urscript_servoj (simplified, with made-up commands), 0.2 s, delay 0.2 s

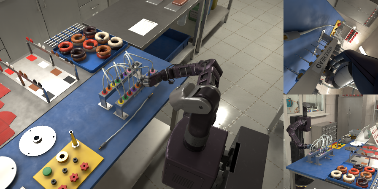R joints 33 86 -75 69 24 58 -30, 451 -483 116, 96 -3 -26, 4 100 0, 12, tips 8 26 104, 20 50 105, 6 51 106, -9 36 47, -18 35 43. Torso joints 743. Base. Camera 18 428 1077, 29 -62 -73, -90 -43 0
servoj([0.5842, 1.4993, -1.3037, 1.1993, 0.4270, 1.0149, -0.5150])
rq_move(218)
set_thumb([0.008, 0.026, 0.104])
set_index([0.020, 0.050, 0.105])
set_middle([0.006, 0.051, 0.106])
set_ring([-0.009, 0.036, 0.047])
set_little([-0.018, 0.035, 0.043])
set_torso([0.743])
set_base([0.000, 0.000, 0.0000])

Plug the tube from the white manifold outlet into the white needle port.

servoj([0.5868, 1.5107, -1.3014, 1.2194, 0.4235, 0.9983, -0.5131])
rq_move(183)
set_thumb([0.011, 0.022, 0.104])
set_index([0.020, 0.057, 0.105])
set_middle([0.005, 0.058, 0.105])
set_ring([-0.009, 0.035, 0.051])
set_little([-0.018, 0.034, 0.047])
set_base([0.000, 0.000, 0.0001])
